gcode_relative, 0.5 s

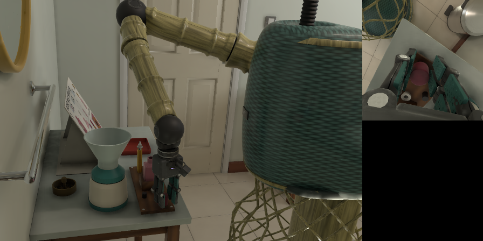R 446 82 52, -1 -1 -100, 90 44 -1, 33. Camera 527 1056 678, -11 -93 -35, -99 9 6

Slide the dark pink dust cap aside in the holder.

G91 G1 X-0.1 Y1.3 Z-8.2 A0.0 B0.0 C0.0 S23.1
